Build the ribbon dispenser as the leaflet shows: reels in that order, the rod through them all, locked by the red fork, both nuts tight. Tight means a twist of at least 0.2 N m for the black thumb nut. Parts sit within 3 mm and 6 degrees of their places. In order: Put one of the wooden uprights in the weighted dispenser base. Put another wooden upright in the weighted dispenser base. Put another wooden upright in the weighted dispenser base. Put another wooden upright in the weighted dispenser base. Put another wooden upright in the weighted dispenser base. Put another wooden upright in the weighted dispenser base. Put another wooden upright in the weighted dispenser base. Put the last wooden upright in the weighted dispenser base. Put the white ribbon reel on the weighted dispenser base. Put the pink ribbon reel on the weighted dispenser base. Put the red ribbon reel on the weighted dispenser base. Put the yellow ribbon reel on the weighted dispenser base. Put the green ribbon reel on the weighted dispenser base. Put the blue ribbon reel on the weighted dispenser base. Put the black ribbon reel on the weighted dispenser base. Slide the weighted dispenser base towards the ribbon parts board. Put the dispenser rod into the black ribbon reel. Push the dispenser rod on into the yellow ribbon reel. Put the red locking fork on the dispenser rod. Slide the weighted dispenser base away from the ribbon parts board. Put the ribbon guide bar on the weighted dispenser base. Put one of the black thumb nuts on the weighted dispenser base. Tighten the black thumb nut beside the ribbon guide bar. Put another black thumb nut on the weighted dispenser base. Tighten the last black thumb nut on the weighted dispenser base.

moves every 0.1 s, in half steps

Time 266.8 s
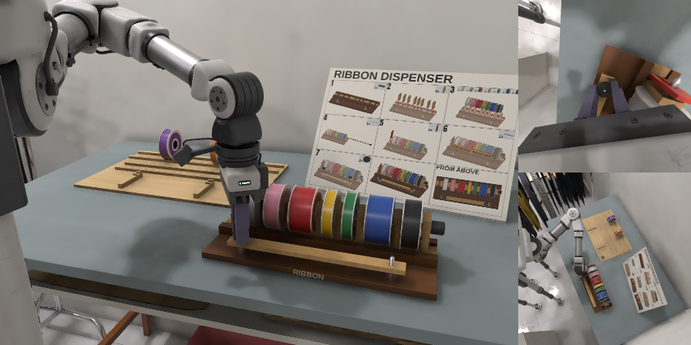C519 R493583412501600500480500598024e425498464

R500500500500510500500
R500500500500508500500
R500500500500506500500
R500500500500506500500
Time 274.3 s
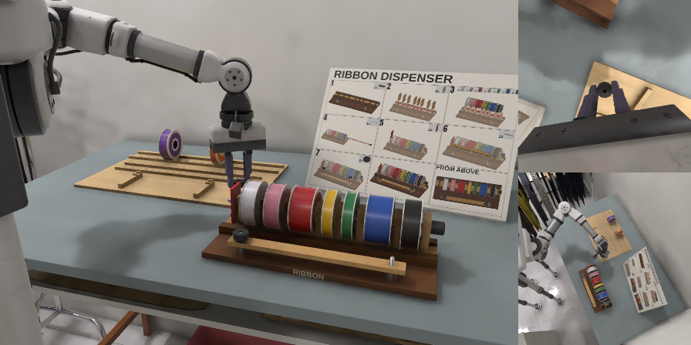C519 R489580471501600500404501474025e404498461

R510404489500496500500
R522408473500490500500
R538430450498482501500e527470498
R554456429498476501500e543494510
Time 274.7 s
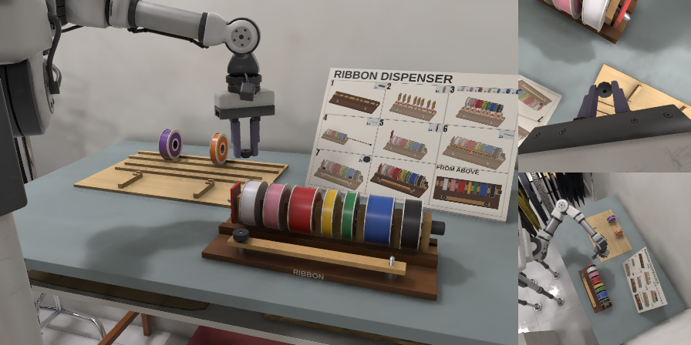C519 R495563463501600500407501465025e406489459

R562480420500472500500e558498512
R564496416500470500500e568490509
R566500415500470500500e572504511
R566500415499470498500e579520512
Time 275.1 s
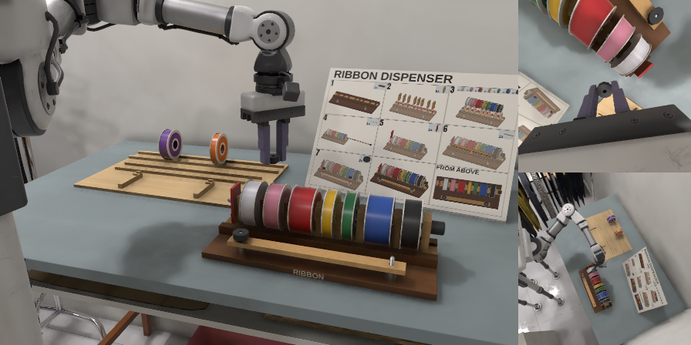C519 R509562445500600500416500445025e420489462

R566500415499470498500e582510505
R565500413502470499500e589496497
R565500413502470499500e592488488
R564500416500470500500
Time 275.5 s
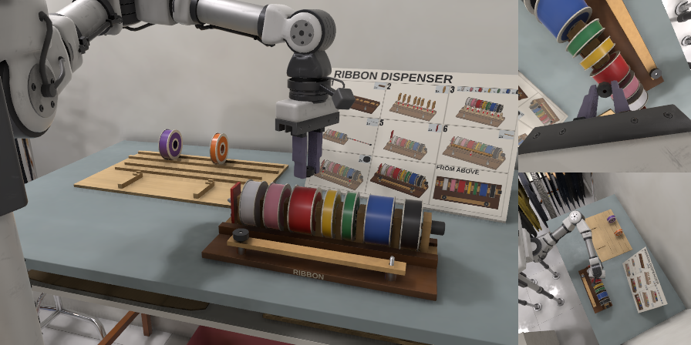C519 R523562426501600500431501428025e439489461

R564500416500470500500
R565500413499470498500e593514480
R565502413499470498500e592528479
R564502416500470500500e593518469
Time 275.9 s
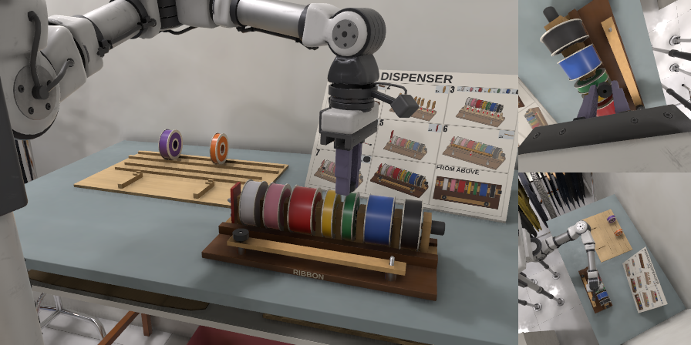C519 R537562408501600500448500414025e459490456

R564502416502470499500
R561506418502472499500
R545528439499478498500
R527550463499486498500
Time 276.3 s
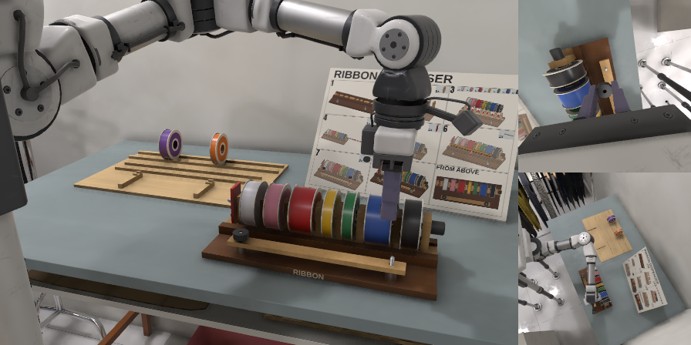C519 R548566393500600500465500406025e477492447

R511550484
R504534495
R500518500
R498512501
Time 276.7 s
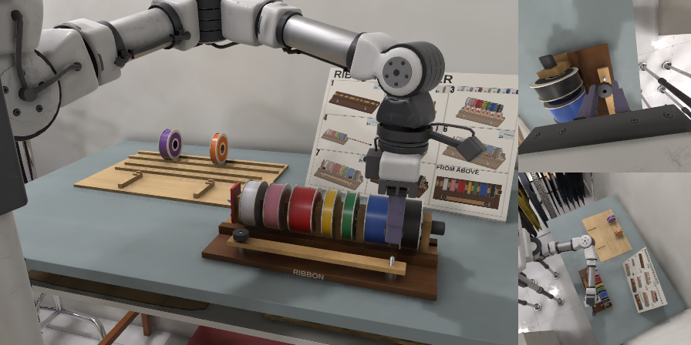C519 R549572392501600500466500406025e480496446

hold
R500502500
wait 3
R503502501
R504508500
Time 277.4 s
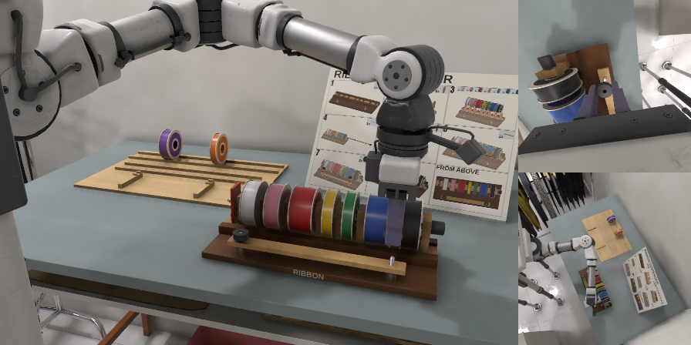C519 R549573392501600500466500406025e480496446

R503510498
R502510499
R500510500500502500500
R500512500
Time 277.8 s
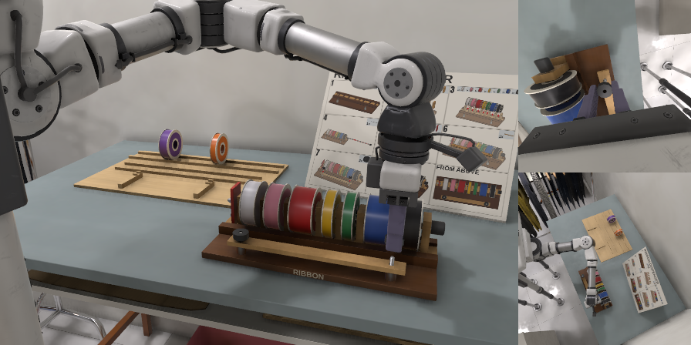C519 R550576392501600500465500406025e481498446

R500512500
R500512500
R499512498
R499512498
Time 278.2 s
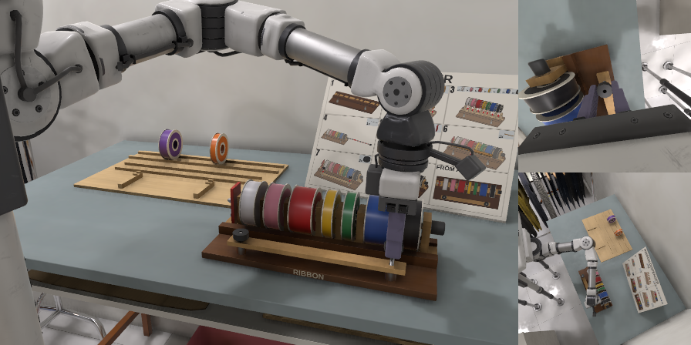C519 R550578392501600500465500406025e481499446

R500510500
R500510500
R500512500
R500512500
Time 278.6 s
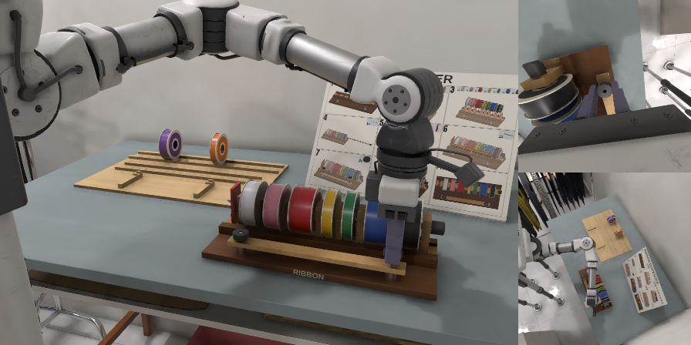C519 R550581392501600500465500406025e482500446

R500512500
R500512500
R500508500
R500500500
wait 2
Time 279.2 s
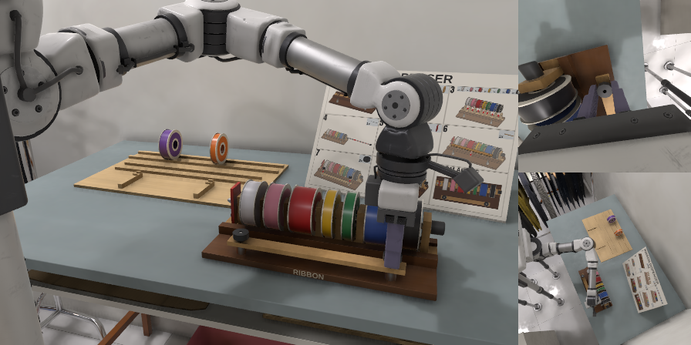C519 R550582392501600500465500406025e482501446

hold
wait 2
R500500500500524500505
R500500500500552500500
R500500500500578500500
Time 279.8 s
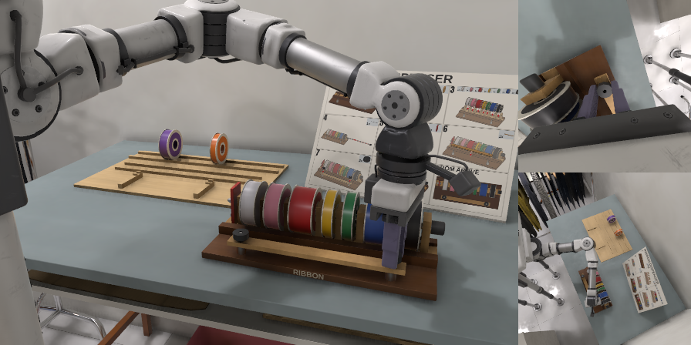C519 R550582392501600500443501418025e482502446

R500500500498594501500
R500500500498602501500
R500500500500602500500
R500500500501602502500
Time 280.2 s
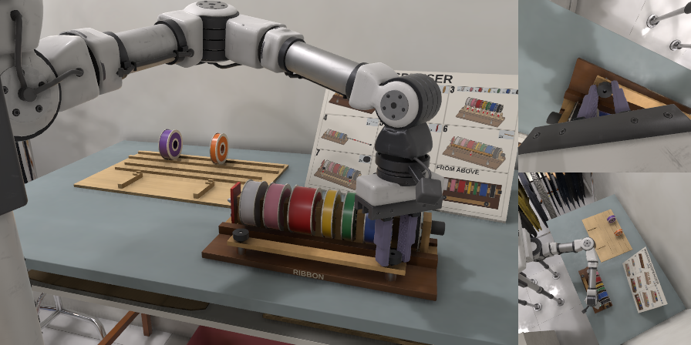C519 R550582392501600500402501478025e481504447

R500500500501598502500
R500500500500576500500
R503500501500550500500
R503500501500536500500
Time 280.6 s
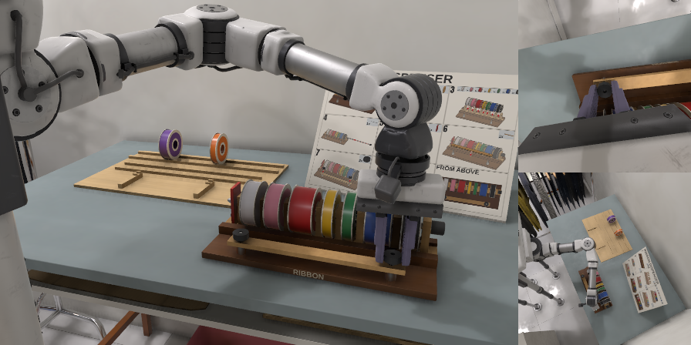C519 R550582392501600500403501525025e481505447

R503500501500534500500
R503500501500534500500
R503500501500538500500
R503500501500562500500
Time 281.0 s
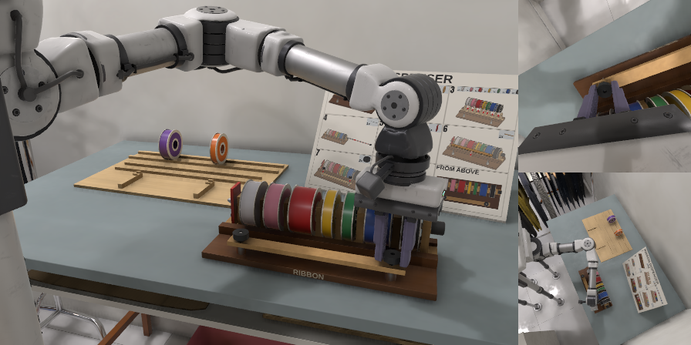C519 R550582392501600500416501554025e481506447

R503500501500588500500
R503500501500600500500
R503500501500602500500
R502500499500602500500
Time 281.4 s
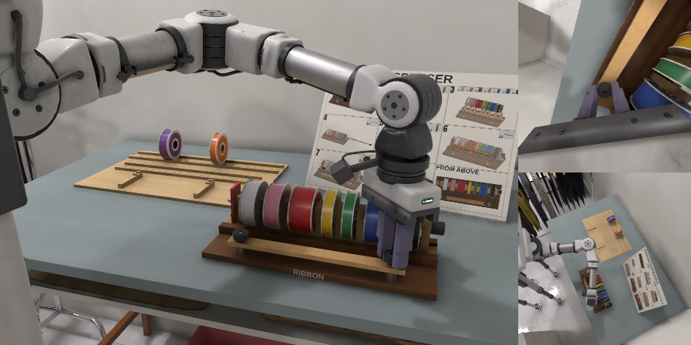C519 R549582392501600500473501596025e481507448

R502500499500598500510
R503500498500572500508
R503500498500542500500
R503500498500518500500
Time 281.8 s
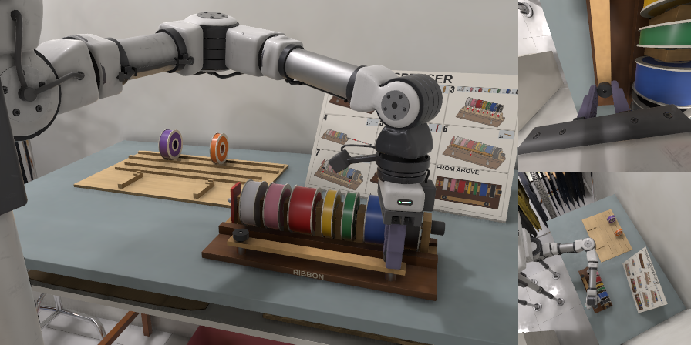C519 R550582392501600500519500598032e481508448

hold
hold
hold
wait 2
R498500501500474500500
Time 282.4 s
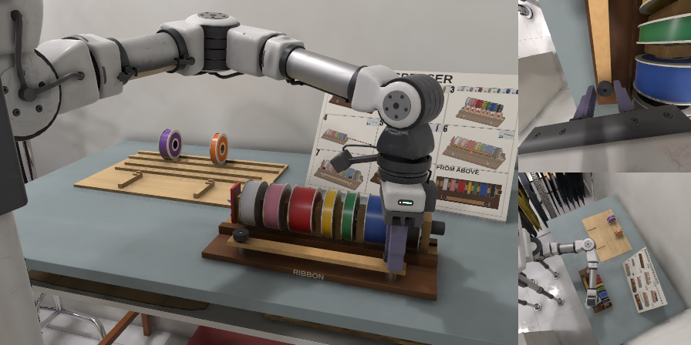C519 R550582391500600500519500598033e482508447

R498500501500444500500
R500500500499418498500
R500500500499402498500
R500500500500394500500
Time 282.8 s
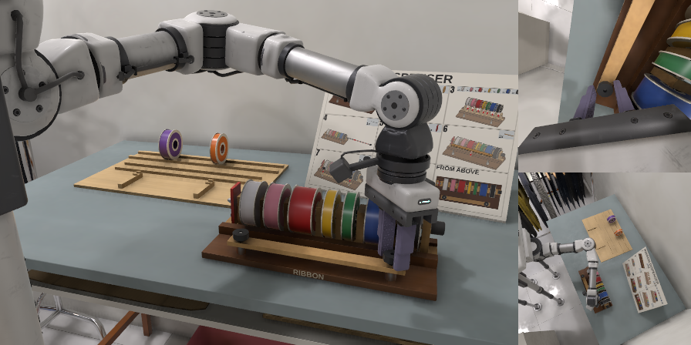C519 R550582392501600499465501594033e481507448

R500500500500392500500
R502500499500392500500
R500500500500392500500
R500500500500392500500
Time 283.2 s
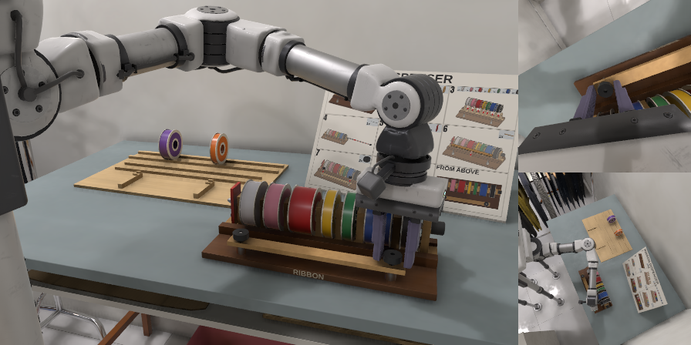C519 R550582392501600499409501540033e482506447

R500500500502392499500
R500500500502392499500
R500500500500394500500
R500500500499394498500
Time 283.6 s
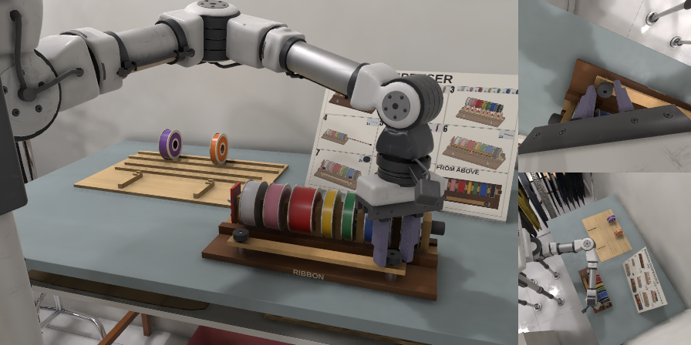C519 R550582392500600500407500463033e482503446

R500500500499392498500
R500500500500392500500
R500500500500392500500
R500500500500392500500
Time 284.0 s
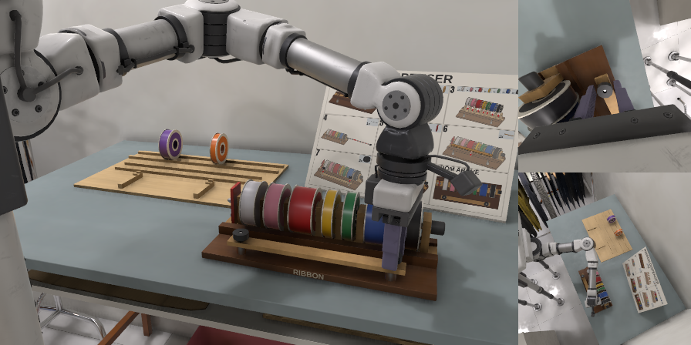C519 R550582392501600500452500412033e482501446

R500500500500392500500
R500498500502392499500
R500500500502392499500
R500500500500392500500
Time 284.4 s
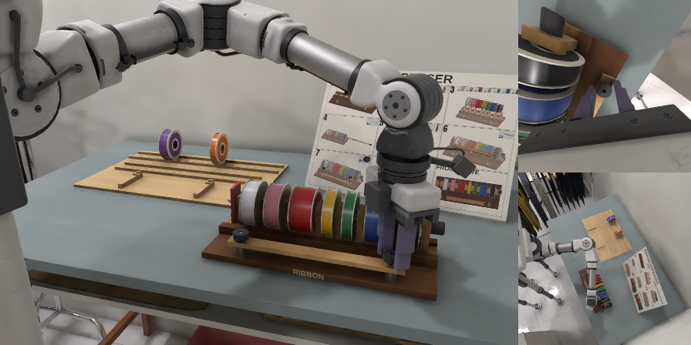C519 R550582392501600500530500404033e482498445

R501500502499392498500
R500500500500392500500
R498500501500394500500
R500500500502394499500
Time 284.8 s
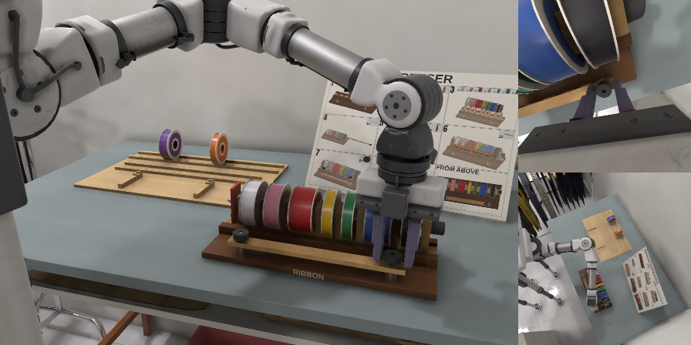C519 R550582392500600499589499454033e483495444

R500500500502398499487
R500500500500424500500
R500500500500456500500
R500500500500482500500
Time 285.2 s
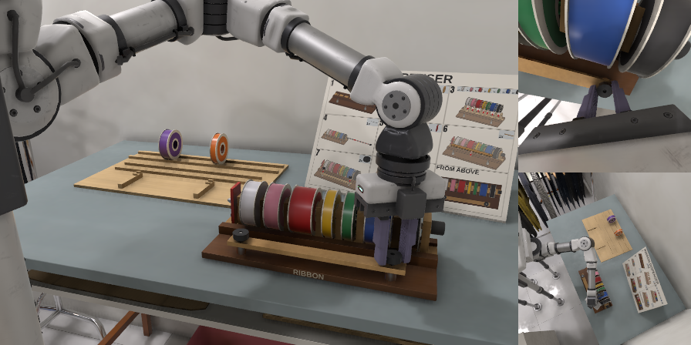C519 R550582392501600500598500518026e483492442

hold
hold
hold
hold
R502500499500526500500
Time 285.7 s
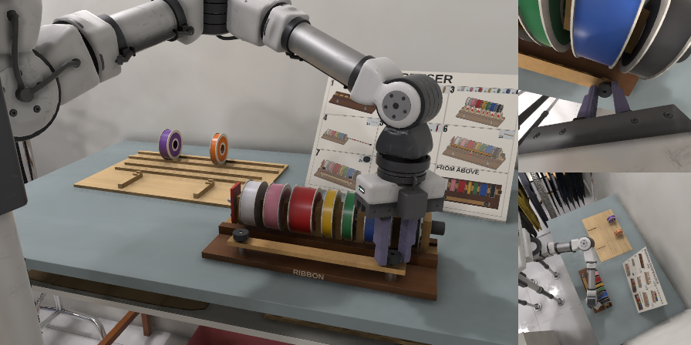C519 R550582392500600500598500519025e483492442

R502500499500556500500
R502500499500582500500
R502500499498600501500
R502500499498608501500
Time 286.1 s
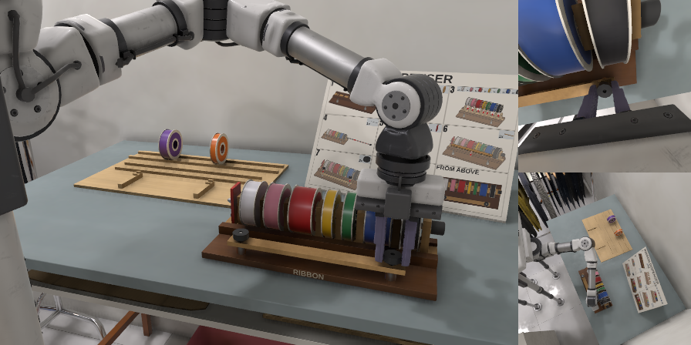C519 R550582392501600500594499467025e483494444

R502500499498610501500
R502500499500610500500
R502500499500610500500
R502500499500610500500
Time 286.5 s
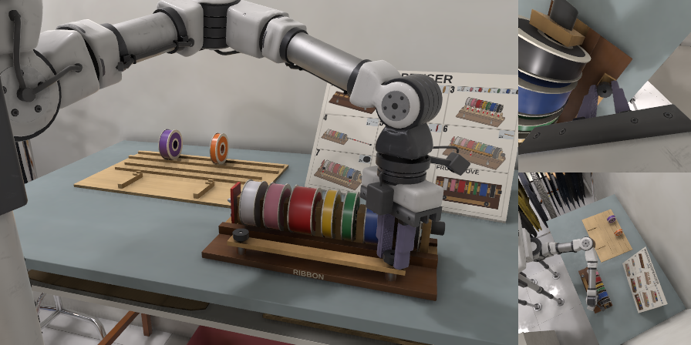C519 R550582392501600500534500406025e482498445

R500500500500610500500
R500500500498610501500
R500500500501608502500
R502500499500606500500
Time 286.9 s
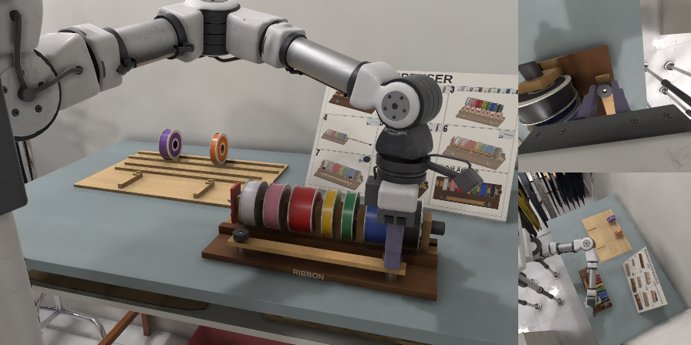C519 R550582392501600500456500410025e482501446

R502500499500608500500
R500500500500608500500
R500500500500608500500
R500500500501608502500
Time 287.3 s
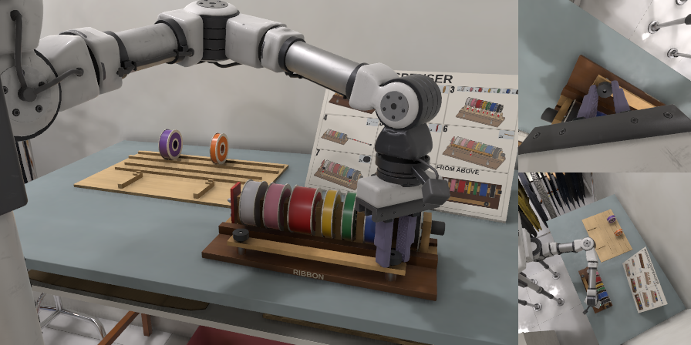C519 R550582392501600500405501468025e482503447

R502500499501608502500
R502500499498606501500
R502500499498606501500
R502500499500608500500
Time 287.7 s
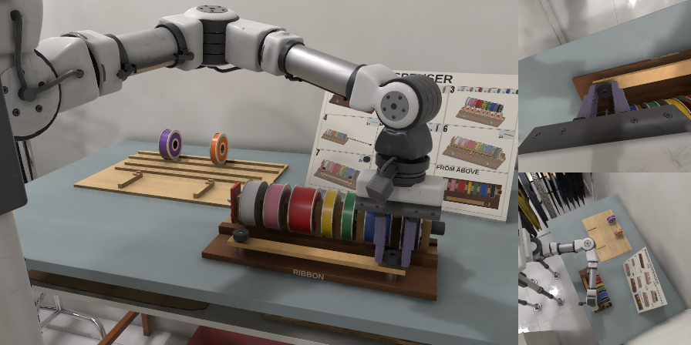C519 R550582392501600500407501536025e481506447

R502500499500608500500
R502500499501608502500
R502500499501608502500
R502500499500606500500
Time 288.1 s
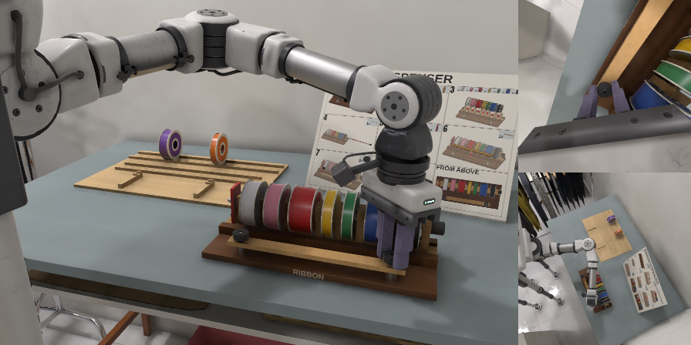C519 R549582392501600500469500595025e481507447

R502500499498602501510
R502500499500574500508
R502500499500542500500
R502500499500518500500
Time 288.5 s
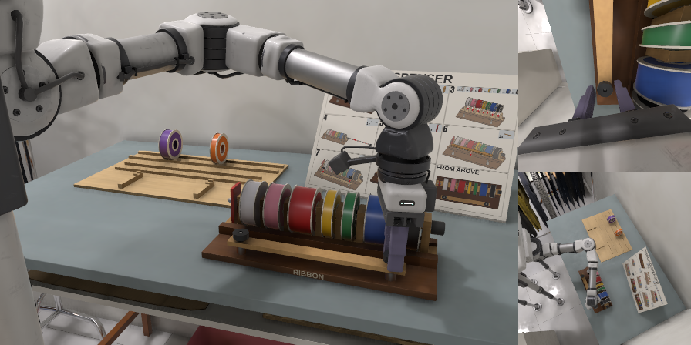C519 R550582392501600500514500599035e481508448

R500500500500506500500
hold
hold
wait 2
R500500500500474500500
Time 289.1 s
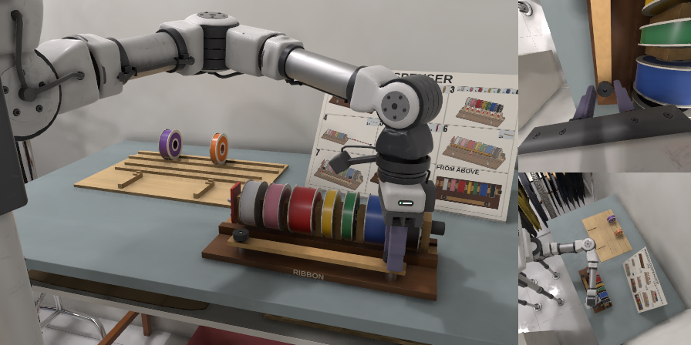C519 R550582392501600500517500599033e481508448

R500500500500444500500
R500500500500418500500
R500500500500402500500
R500500500500396500500
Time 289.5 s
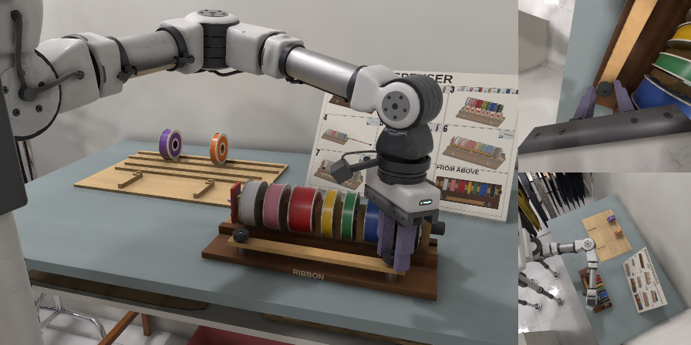C519 R550582392501600500463500593033e482507447

R500500500500394500500
R500500500499392498500
R500500500501392497500
R500500500500394500500
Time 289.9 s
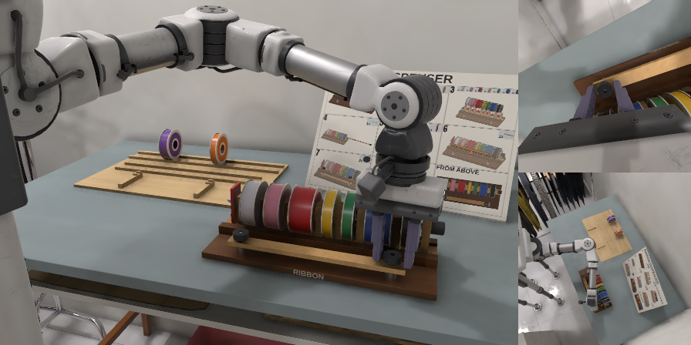C519 R550582392501600500408501539033e481505447

R500500500500394500500
R500500500500392500500
R500500500500392500500
R500500500500392500500
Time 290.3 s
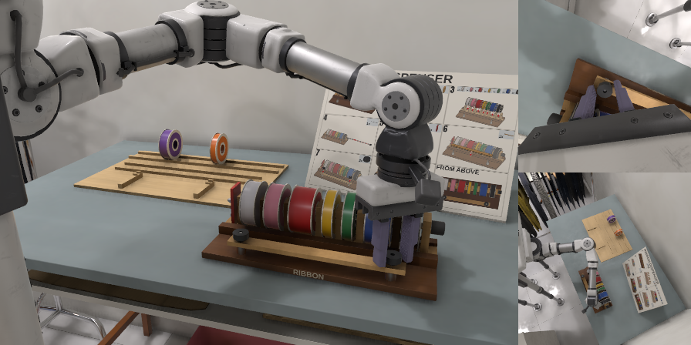C519 R550582392500600500408500462033e482503447

R500500500500394500500
R500500500502394499500
R500500500502392499500
R500500500499392498500
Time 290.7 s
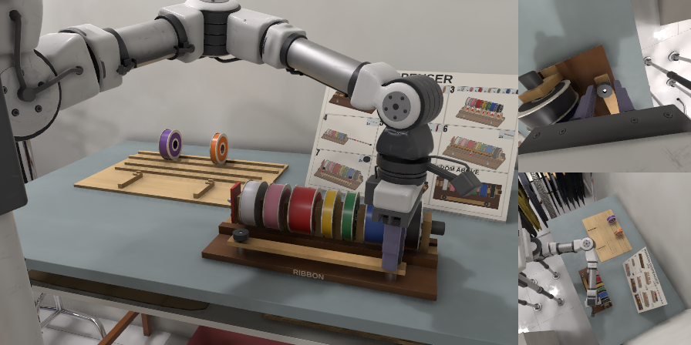C519 R550582392500600500462500407033e482501446

R500500500499394498500
R500500500500394500500
R500500500500392500500
R500500500502392499500
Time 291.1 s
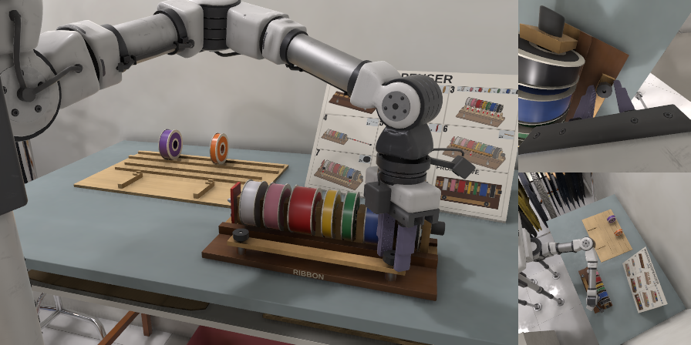C519 R550582392501600499530499405033e482498445

R500498500502394499500
R500498500500394500500
R500500500500392500500
R501500502500392500500
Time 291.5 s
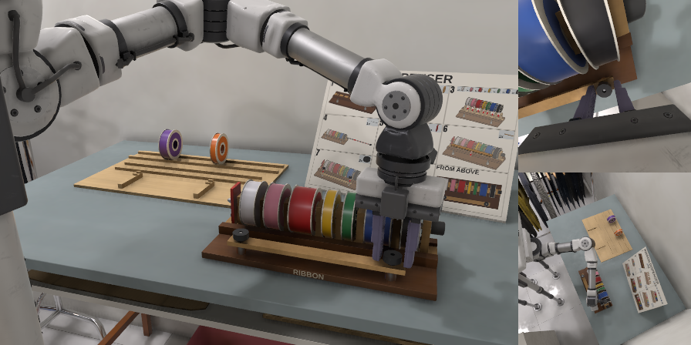C519 R550582392501600500593499463033e483495444

R500500500500398500487
R500500500500426500500
R500500500500458500500
R500500500500482500500
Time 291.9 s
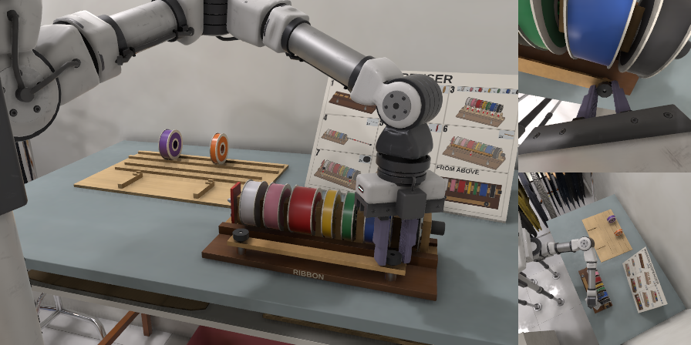C519 R550582392500600500599500515026e483492442

hold
hold
hold
hold
R502500499499526498500
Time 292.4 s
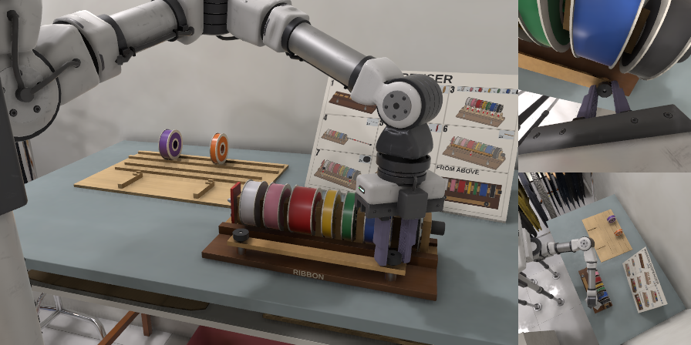C519 R550582392500600499598500519026e483492442

R502500499499556498500
R502500499500582500500
R502500499500598500500
R502500499500606500500
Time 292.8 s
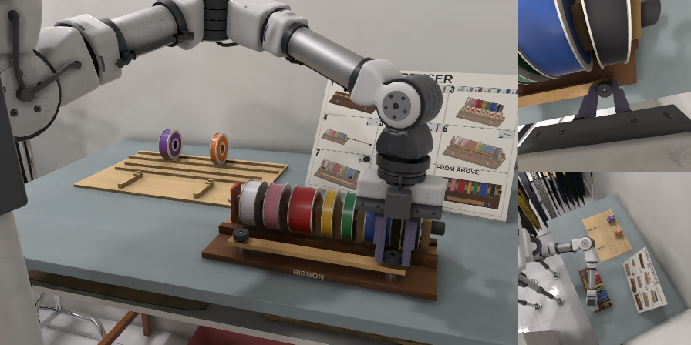C519 R550582392500600500591500458026e483495443

R502500499500608500500
R502500499500610500500
R502500499498610501500
R502500499498608501500
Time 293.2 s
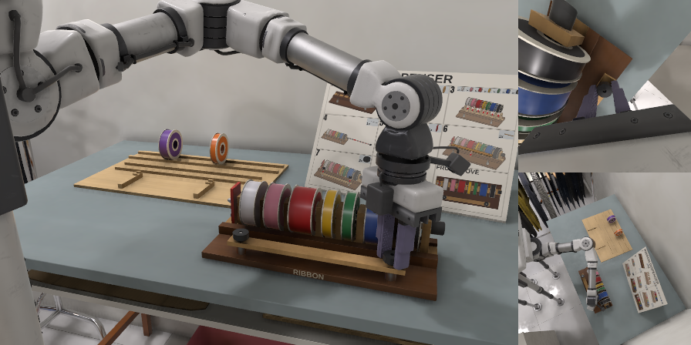C519 R550582392501600500542500409026e482498445

R502500499500608500500
R502500499500608500500
R502500499500608500500
R502500499500608500500
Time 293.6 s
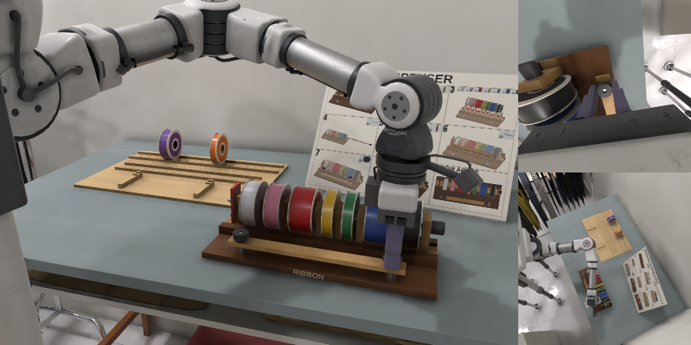C519 R550582392501600500457500410026e482501446

R502500499498610501500
R502500499498610501500
R502500499500608500500
R502500499500608500500
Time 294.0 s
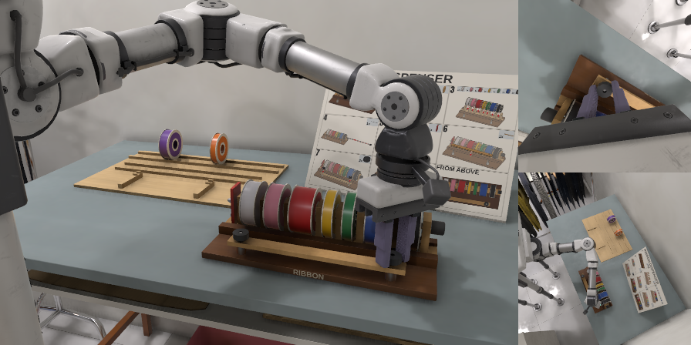C519 R550582392501600500409501458026e482503447

R502500499498608501500
R502500499498608501500
R502500499500608500500
R502500499500610500500
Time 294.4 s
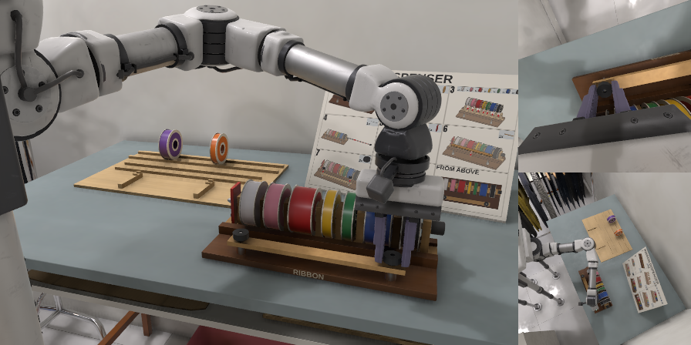C519 R550582392501600500406501535026e481506447

R502500499501610502500
R502500499501608502500
R502500499500608500500
R502500499500608500500
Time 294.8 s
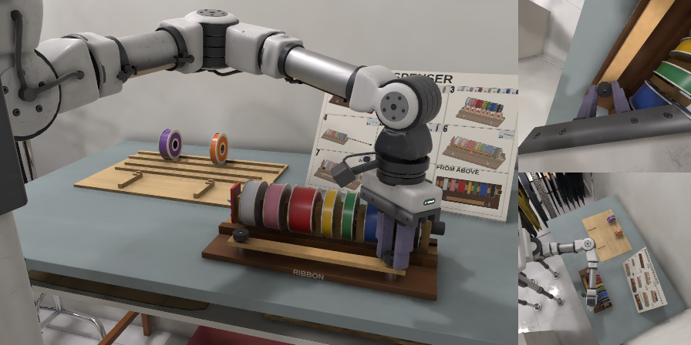C519 R550582392501600500459500591026e481507448

R502500499500604500510
R502500499500576500507
R502500499500544500500
R502500499500520500500
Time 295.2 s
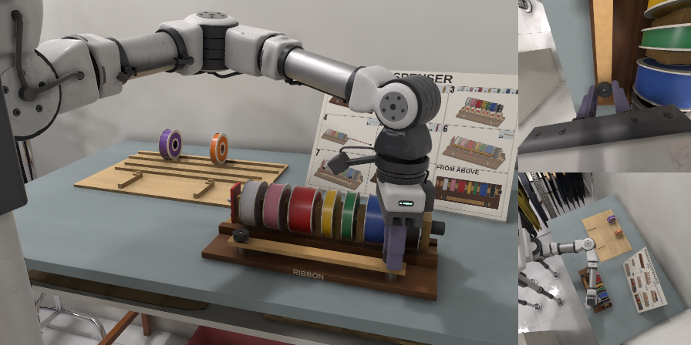C519 R550582392501600500516500599033e481508448

hold
hold
hold
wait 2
R500500500500474500500
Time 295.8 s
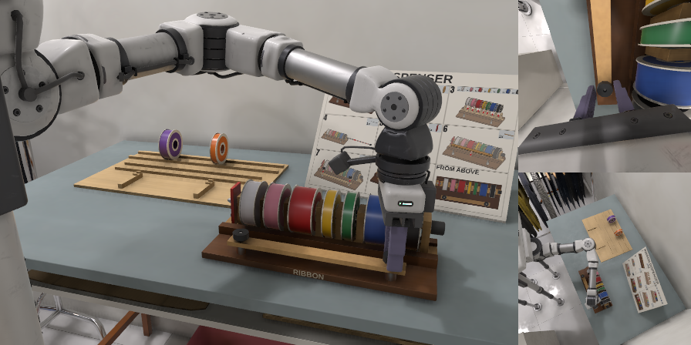C519 R550582392501600500517500599033e481508448

R500500500500444500500
R500500500500418500500
R500500500500402500500
R500500500500396500500
